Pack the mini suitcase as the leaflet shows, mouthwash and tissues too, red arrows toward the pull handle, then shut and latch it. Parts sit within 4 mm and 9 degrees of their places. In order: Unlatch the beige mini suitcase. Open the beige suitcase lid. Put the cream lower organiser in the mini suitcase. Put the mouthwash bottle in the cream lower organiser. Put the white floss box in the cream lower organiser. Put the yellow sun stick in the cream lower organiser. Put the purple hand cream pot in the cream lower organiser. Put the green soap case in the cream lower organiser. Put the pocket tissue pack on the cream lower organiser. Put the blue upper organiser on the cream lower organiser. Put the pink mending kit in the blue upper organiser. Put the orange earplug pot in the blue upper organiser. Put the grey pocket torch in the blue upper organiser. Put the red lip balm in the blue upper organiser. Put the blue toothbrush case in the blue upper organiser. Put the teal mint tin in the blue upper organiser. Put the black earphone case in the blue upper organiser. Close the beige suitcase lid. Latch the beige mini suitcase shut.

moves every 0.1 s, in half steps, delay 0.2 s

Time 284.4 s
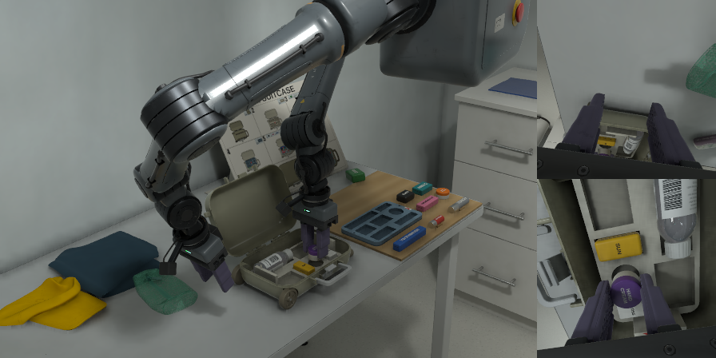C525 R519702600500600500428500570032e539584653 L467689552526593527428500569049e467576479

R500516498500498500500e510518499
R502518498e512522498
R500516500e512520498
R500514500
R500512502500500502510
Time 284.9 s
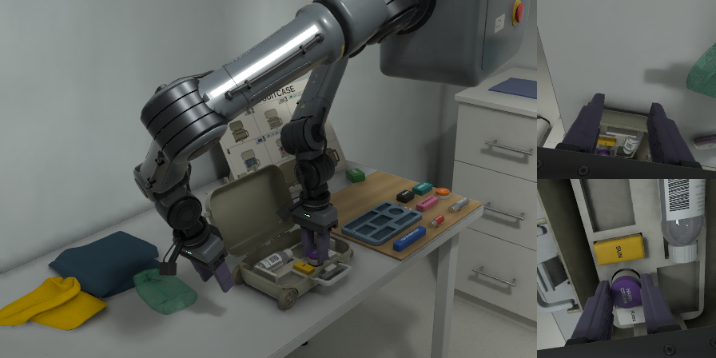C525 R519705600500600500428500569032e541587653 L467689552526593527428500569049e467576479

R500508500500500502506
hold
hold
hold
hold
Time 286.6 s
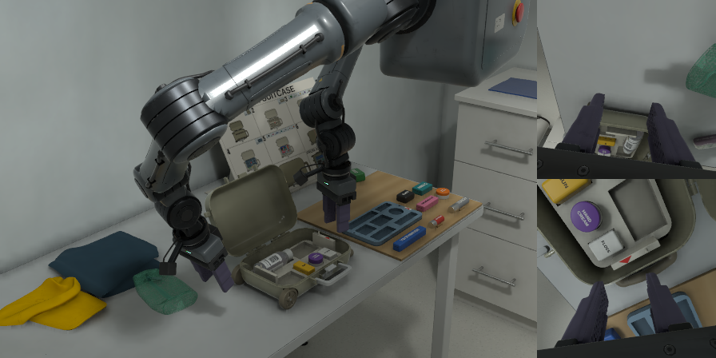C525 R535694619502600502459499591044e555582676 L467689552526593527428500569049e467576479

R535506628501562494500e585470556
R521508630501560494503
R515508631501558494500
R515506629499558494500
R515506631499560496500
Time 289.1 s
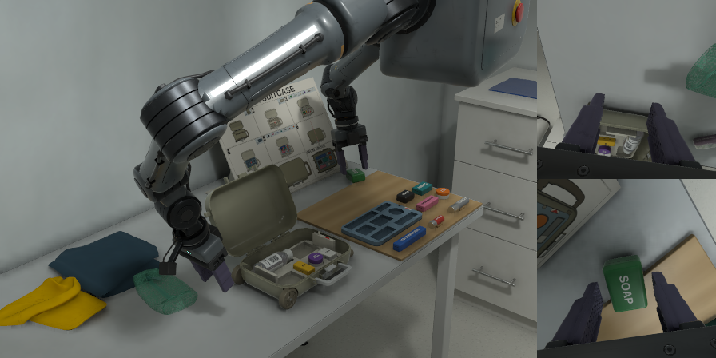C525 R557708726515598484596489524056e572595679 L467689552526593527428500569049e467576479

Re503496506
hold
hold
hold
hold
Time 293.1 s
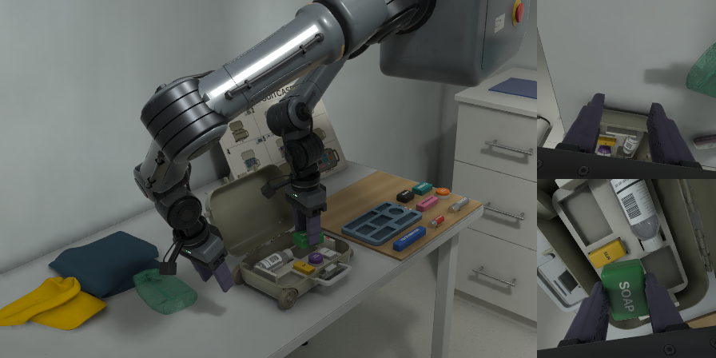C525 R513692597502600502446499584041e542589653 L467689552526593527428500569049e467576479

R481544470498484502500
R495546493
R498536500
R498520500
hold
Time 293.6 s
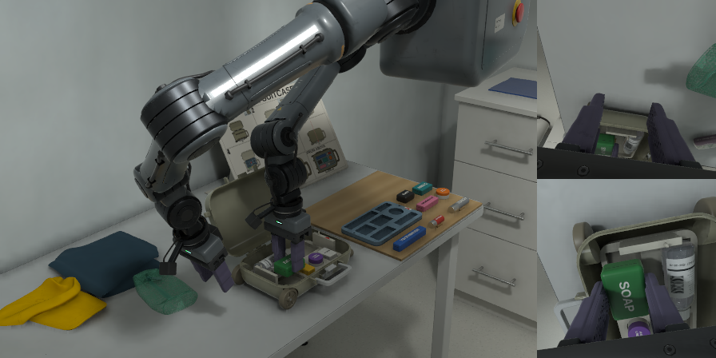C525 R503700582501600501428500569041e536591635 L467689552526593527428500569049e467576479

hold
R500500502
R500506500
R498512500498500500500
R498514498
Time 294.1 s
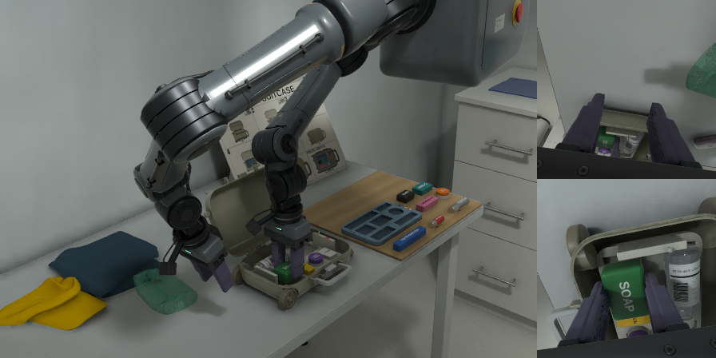C525 R503703582500600501428500569041e537592633 L467689552526593527428500569049e467576479

R500514500
R502512498
R500510500500500500510
R500504502500500500505
hold
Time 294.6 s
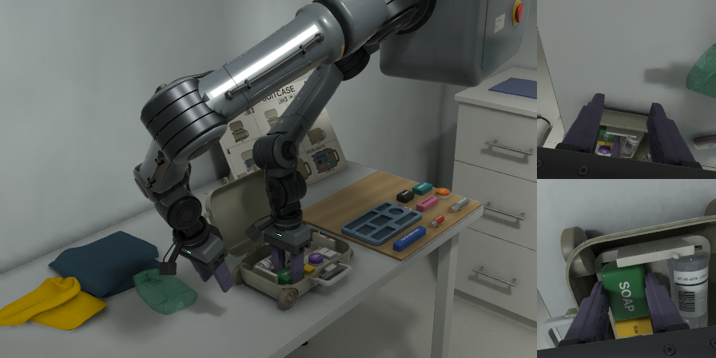C525 R503707582500600500428500570041e538594632 L467689552526593527428500569049e467576479

R500502500
hold
hold
hold
hold
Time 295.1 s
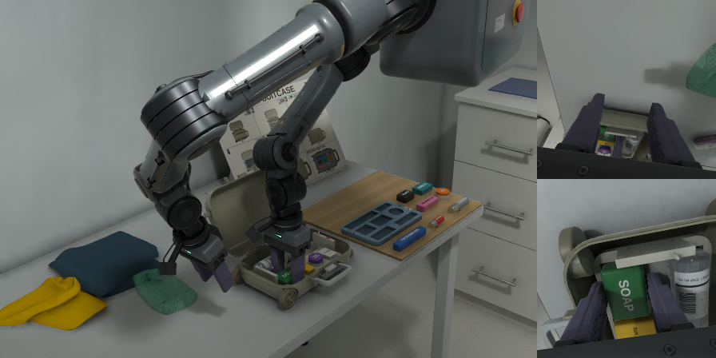C525 R503707582500600500428500569046e538594632 L467689552526593527428500569049e467576479

R500480500
R500460502
R508444513
R524436529500500500506e503478564
R551458559
R573488586500500500511
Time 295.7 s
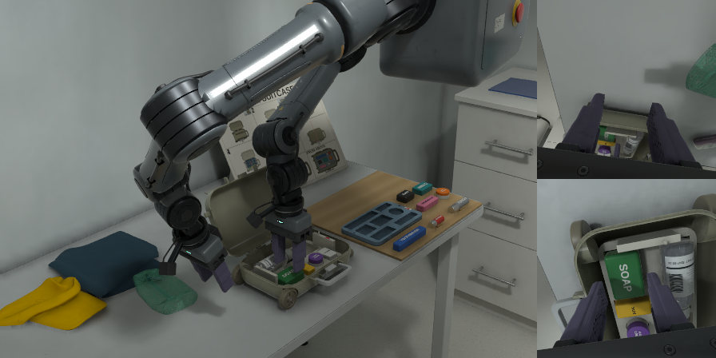C525 R505697584500600500428500569046e537591637 L467689552526593527428500569049e467576479

R585500597
R587500596500500500505
R587502596
R585504597500502498503
R585506597
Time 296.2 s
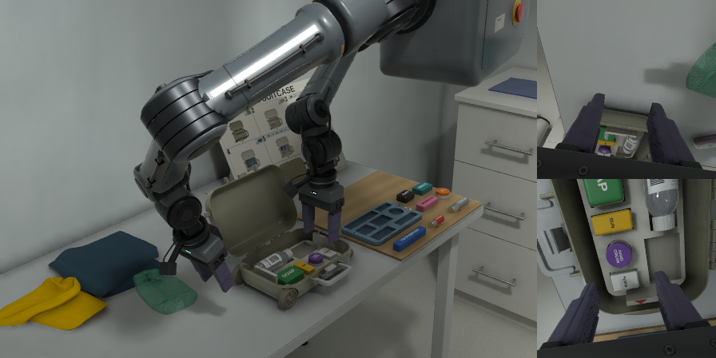C525 R525694608499600500428499569062e549587665 L467689552526593527428500569049e467576479

R585510597
R583516595
R582522591e607488557
R573526582e607496543
R561530568e597504526
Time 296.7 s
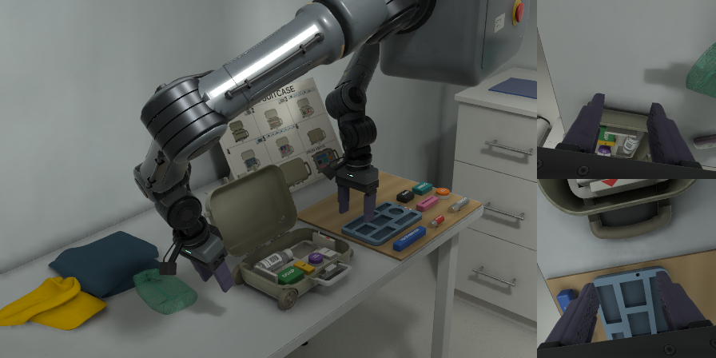C525 R549697635500600500429500570065e572581688 L467689552526593527428500569049e467576479

R536532541e560512509
R515532518
R501520506
hold
hold
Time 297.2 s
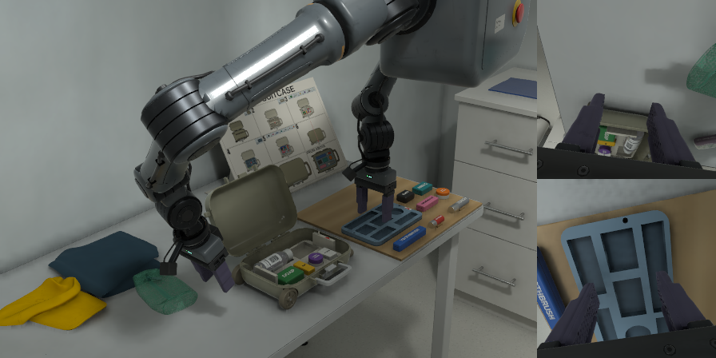C525 R560705648500600500429500570065e592582694 L467689552526593527428500569049e467576479

hold
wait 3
R500500498
hold
hold
hold
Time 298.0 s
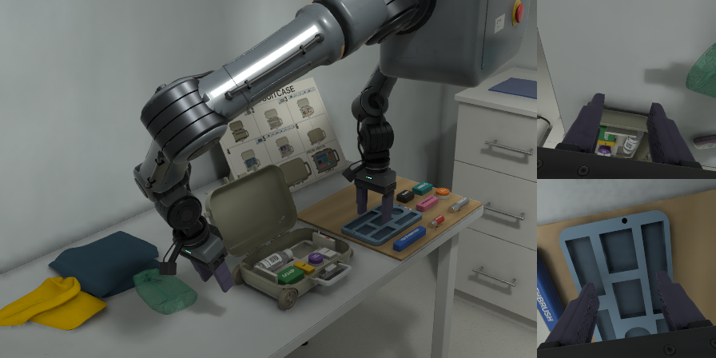C525 R560705647500600500429500570065e592583694 L467689552526593527428500569049e467576479

L502500498 B500500499
R500500498500498500500 L505500491500498500500 B502501497
R499500494500496500500 L510500484500496500500 B505501494
R499498490500496500500 L513500480500496500500 B507501490
R501498490500494500500 L519500475500494500500 B509502487
R504500487500494500500 L525500466500494500500 B511502484
R502500484500494500500 L525500462500494500500 B512502482
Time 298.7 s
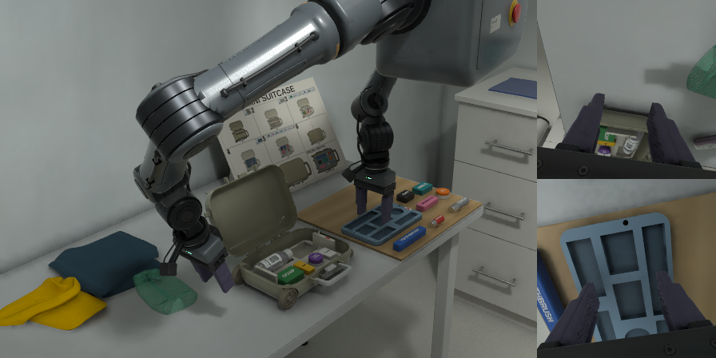C525 R560705647500600500428500570065e592583694 L467689552526593527428500569049e465575479

R500500484500492500500 L527500462500492500500 B513503481
R502500486500490500500 L530500459500492500500 B514503480
R503500481500492500500 L531500453500492500500 B515503479
R504500483500492500500 L532500455502490500500 B515502479
R504500483500492500500 L530500457500492500500 B514502479
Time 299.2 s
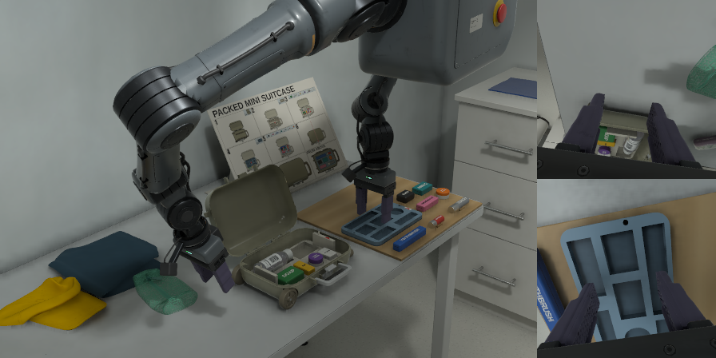C525 R560705647500600500428500569065e593584695 L467689552526593527428500569049e457572480

R502500484500492500500 L528500459500492500500 B513502480
R502500486500492500500 L527500464500492500500 B512503482
R502500488500494500500 L523500466500494500500 B511502484
R502500488500496500500 L518500471500496500500 B509502487
R503500492500496500500 L515500480500496500500 B507501490
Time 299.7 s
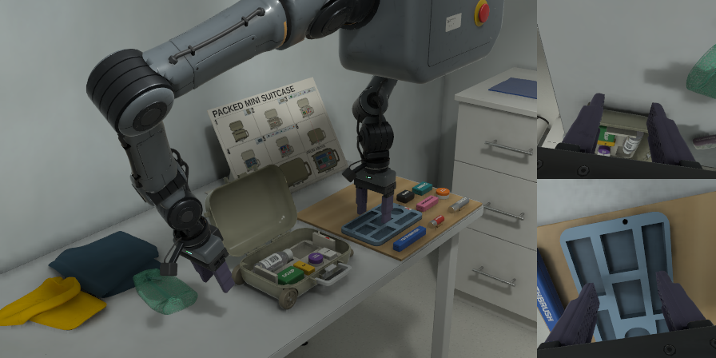C525 R560705647500600500428500570065e594586696 L467689552525593527427500569049e448567484

R501502494 L510500484 B505501493
R500500498500498500500 L507500493
R500500500
hold
hold
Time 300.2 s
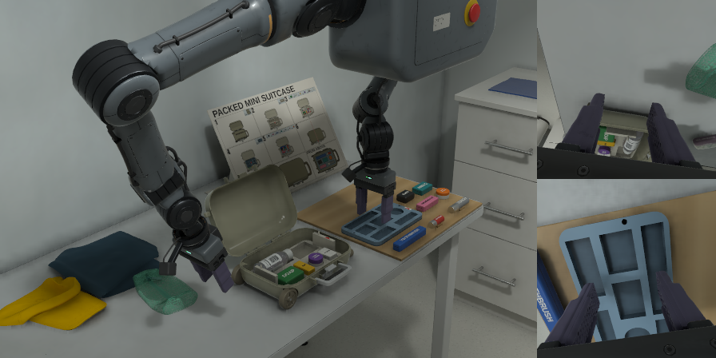C525 R560705648500600500428500570065e595586696 L467689552526593527428500569049e444564487

L498500500
hold
hold
hold
L486502512500504500500
L468504529500508500503
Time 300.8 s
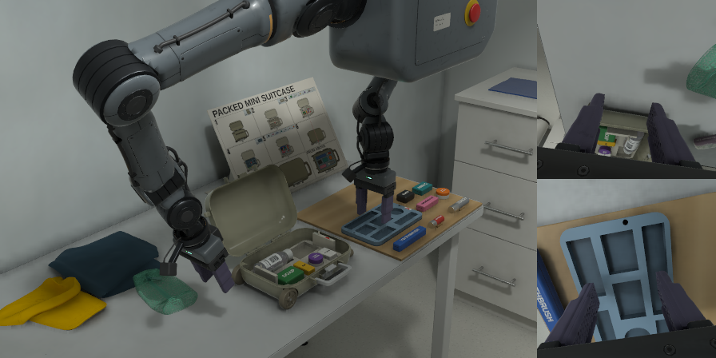C525 R560705647500600500428500570065e594586696 L467689552526593527428500569049e444564487

L447506550500514500500
L427508565498520502504
L413510580498524502500
L404510587498526500500
L402510587498526500500e471534605
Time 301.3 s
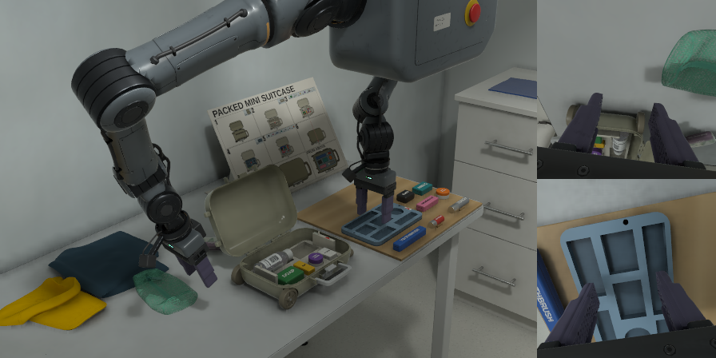C525 R560705647500600500428500570065e595586696 L456690562528593524436499576053e441570495

L402512589498526502504e473528621
L404514591498526502500e484528636
L415514595498528502500e495522656
L449516605498532502500e511516668
L484518613499534504503
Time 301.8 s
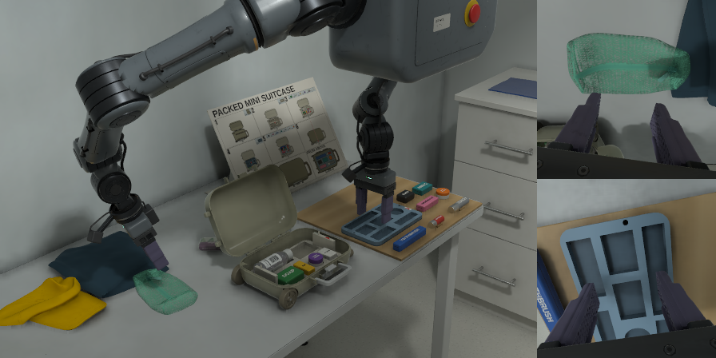C525 R560705647500600500428500570065e595586696 L429693586532593516457500590057e434580526

L534520606499534504500
L577520596499530504500
L599522582498528502500
L605520580500526502500
L596520573500524502500
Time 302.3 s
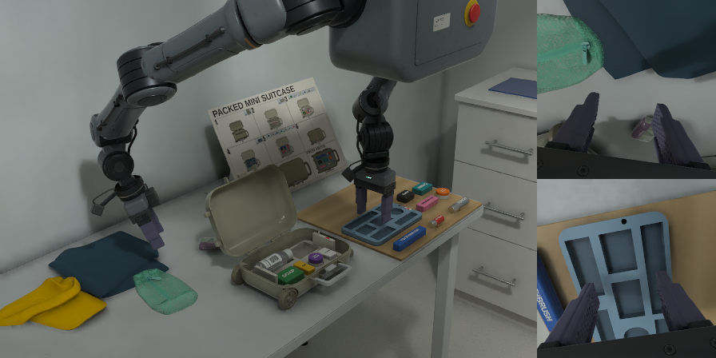C525 R560705648500600500428500570065e595586696 L431698615534594505486500599060e442584565

L582522561500520502500
L554528538500512502500
L525534517500506500500
L507522505500502500500
hold
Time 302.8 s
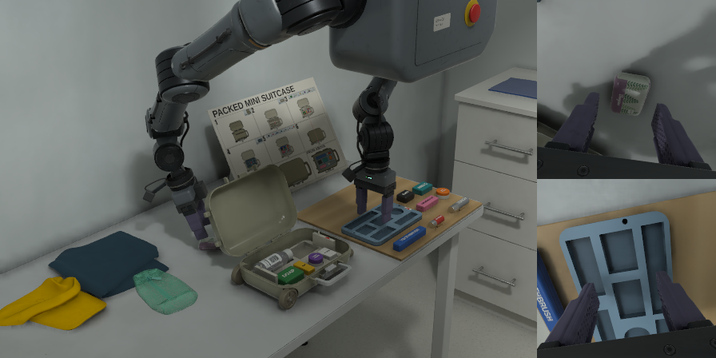C525 R560705648500600500428500570065e595586696 L454704633532595498506500600060e456590583

hold
L498500500
hold
hold
L502510500
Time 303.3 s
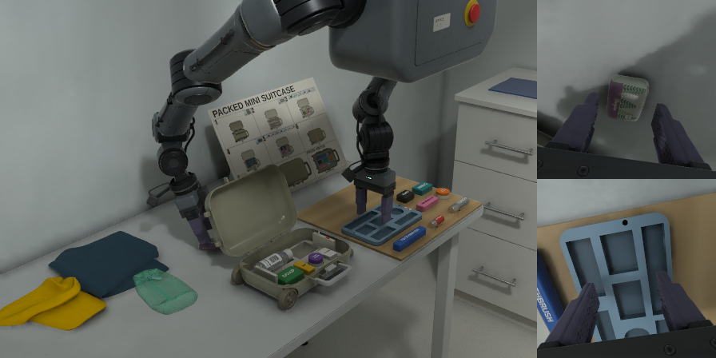C525 R560705647500600500428500570065e595586696 L455707634532595498507500600060e461592586

L504520499500498500500
L508524499
L506522497500498500473
L502514500
L500508500
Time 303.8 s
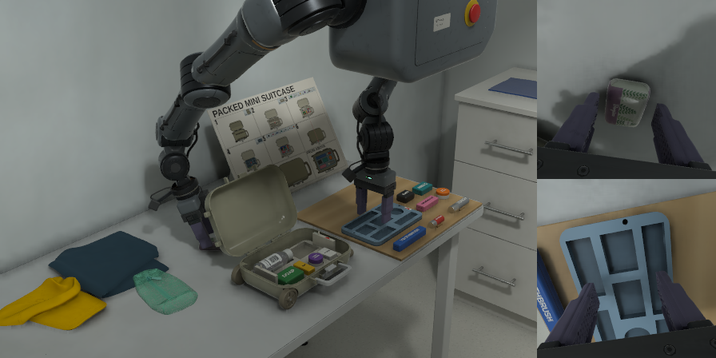C525 R560705647500600500428500570065e595586696 L456710634533594498507500600060e466594588

hold
hold
L500500500
L500500500500500500497
hold
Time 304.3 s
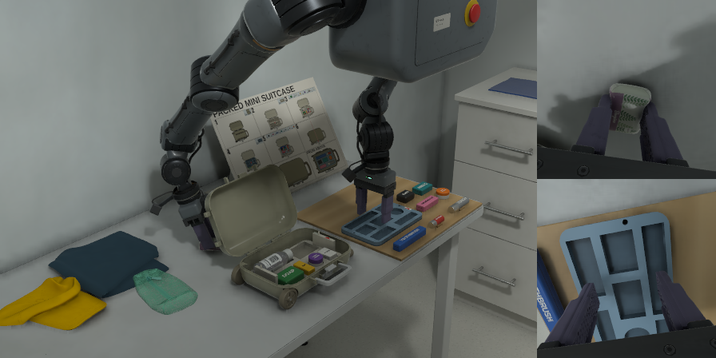C525 R560705647500600500428500570065e595586696 L456712634533595498506500600034e469596589

hold
L500498500
L492486501
L480468501
L465450497
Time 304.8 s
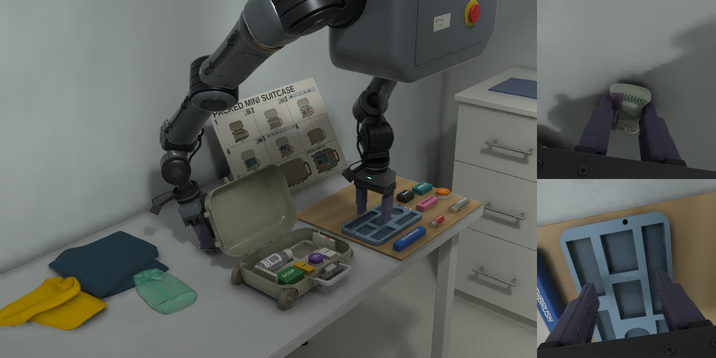C525 R560705647500600500428500570065e595586696 L456712634533594498506500600031e469596589

L454440489500498500500
L447450455500492500500
L442468420500486500500
L442480397500482498500
L454484392500480498500
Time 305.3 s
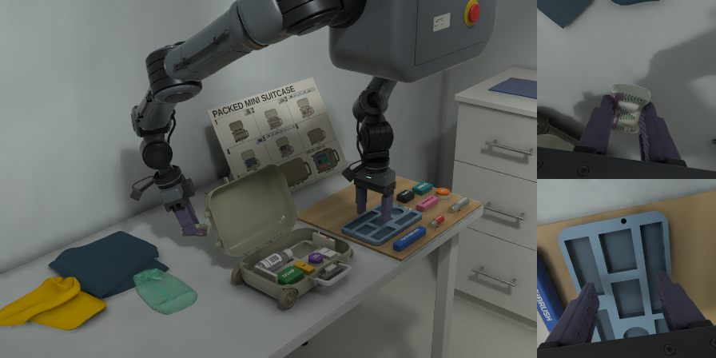C525 R560705648500600500428500570065e595586696 L444699627532595500502500600031e451588578

L479486388500480500500
L507488386500478500500e463478360
L540490391500478498500
L567490403500480498500
L582492413500482498500
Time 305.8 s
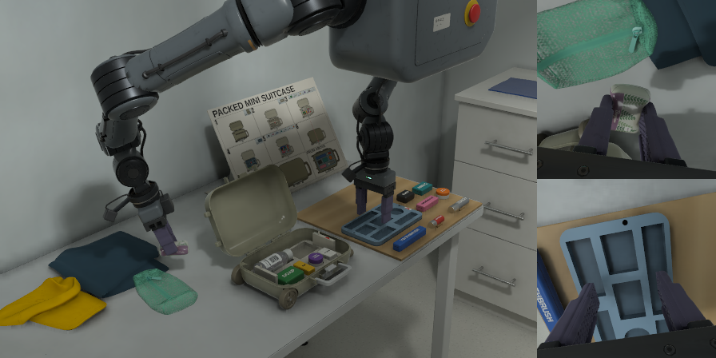C525 R560705647500600500428500570065e595586696 L438695596531595506482500598031e435582542

L591492418502482498500
L594492421502482500500
L597492429500482500500
L604494454500478498500
L611494484500476498500e512504474
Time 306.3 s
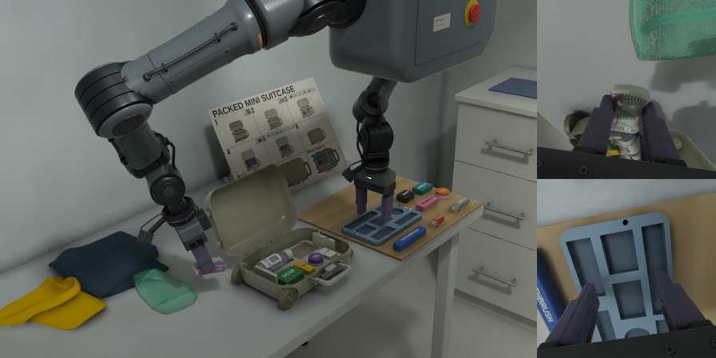C525 R560705647500600500428500570065e595586696 L462693572530595512464500593031e437578511

L605494529500476500500e508526513
L591496569500478500500e506548544
L579500594502480500500e506558568
L570500603502482500500
L564500606500482500500
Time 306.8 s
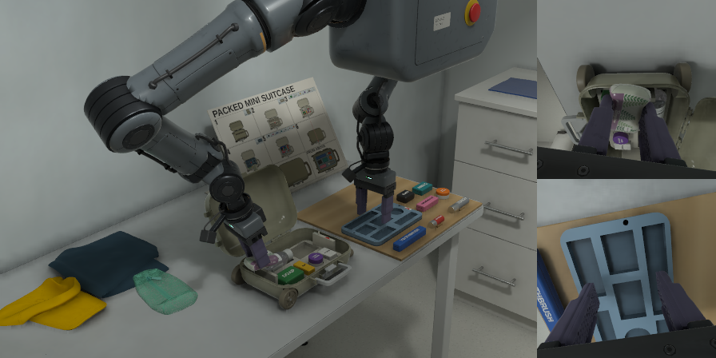C525 R560705647500600500428500570065e594586696 L490691578527595518444500583031e440583508

L564500604500482500500
L564500602500482500500
L558506592500484500500
L537526561500490500500
L518546528500496500500e523522533
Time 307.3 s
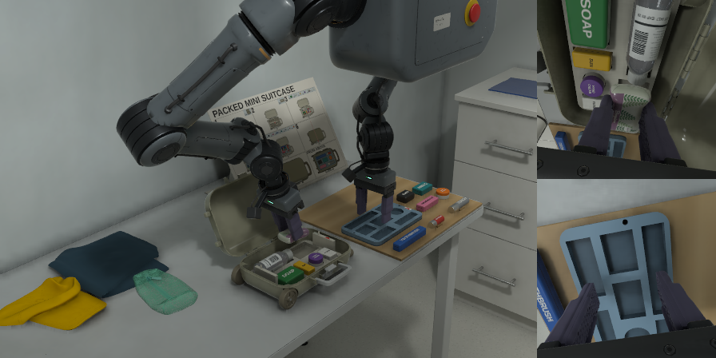C525 R560705647500600500428500570065e594586696 L508692607523595523431500572031e446600532

L505548505
L500538502
L500520500
hold
L498500498
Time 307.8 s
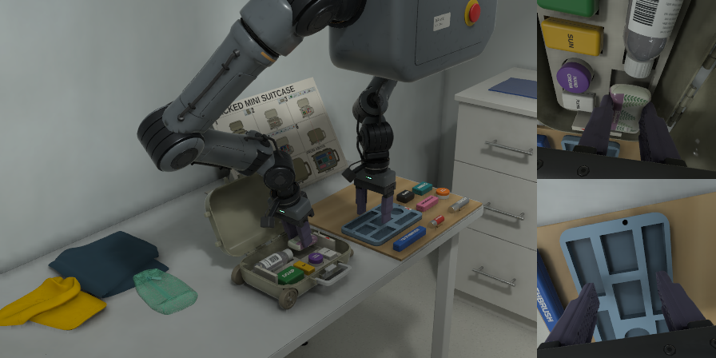C525 R560705647500600500428500570065e594586696 L512702613523595523428500570031e452606542

hold
hold
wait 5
L500508500
L500516500500498500500
L500518500
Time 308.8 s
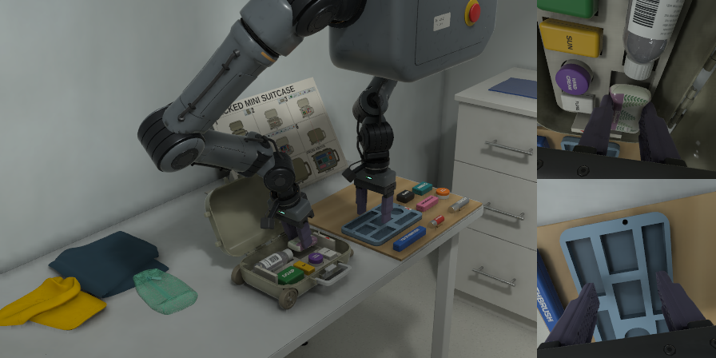C525 R560705647500600500428500570065e595586696 L512702613523595523428500570031e452606541

L500514500
L500512500
L500510500
L500506500
L500502500
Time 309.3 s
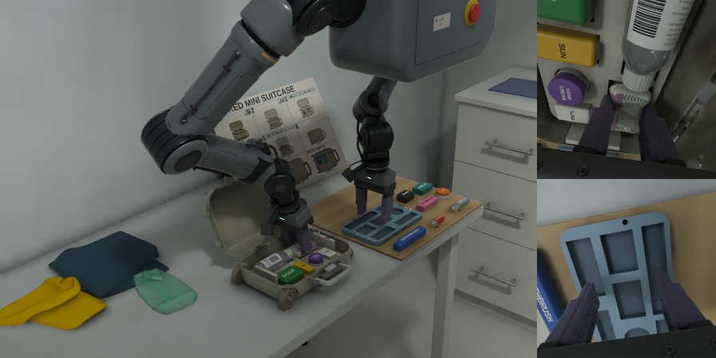C525 R560705647500600500428500570065e594586696 L512706613522595524428500569031e454608542

hold
hold
hold
hold
L500500502
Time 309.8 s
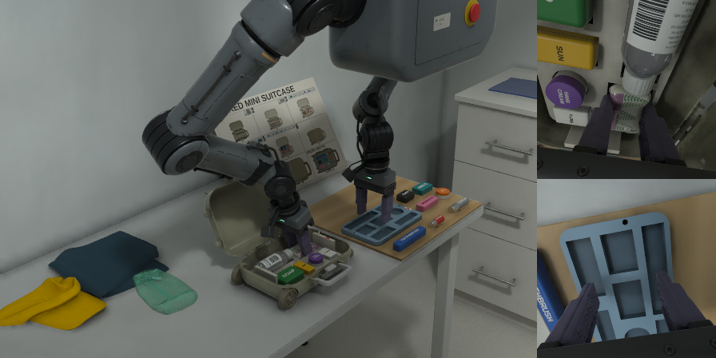C525 R560705647500600500428500570065e594586696 L512707613522595524428500569031e454608542

hold
hold
hold
hold
hold
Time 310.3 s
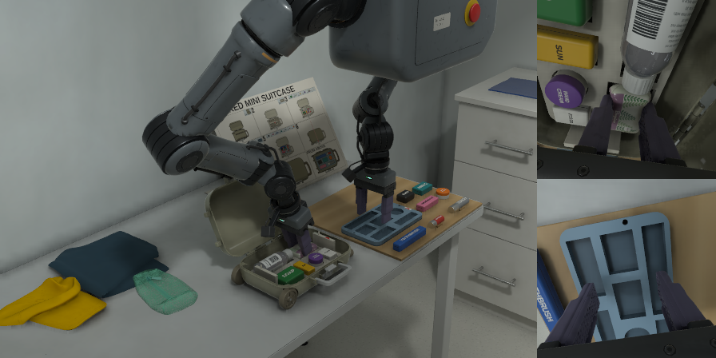C525 R560705647500600500428500570065e594586696 L512707613522595524428500569031e454608542

L500500500500500500519
L500498500
hold
hold
L500500500
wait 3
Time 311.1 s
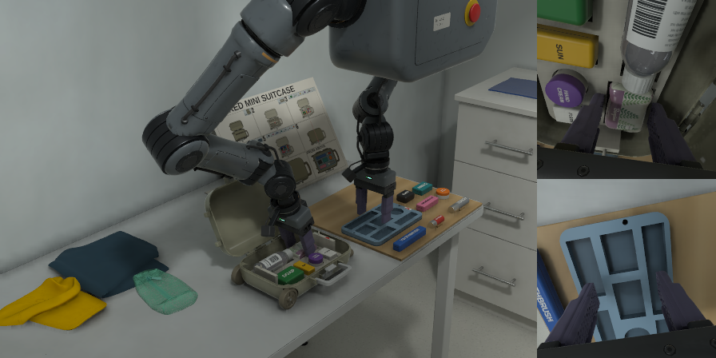C525 R560705647500600500428500570065e594586696 L512707613522595524428500569050e454608542

R502514500 L500482500
R502528498 L500462498
R501532496e504524487 L490442487
R500528500500502500484e516526485 L477436469
R500518500e513516490 L454458438500500498500
R500508500500500500500e503506495 L434486411502500498500
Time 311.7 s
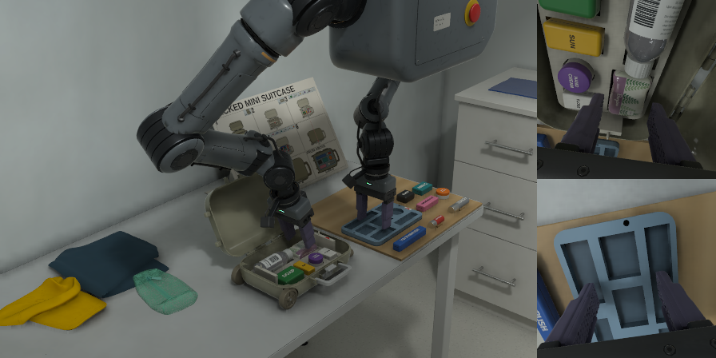C525 R560710647500600500428500570065e594589694 L511699612522595524428500569050e451606539

R498504498 L426500394502500498500
L426502394502500498500
L426500396502500498500e484430403
R502500500 L426498396502500498500
L422492398502500498500
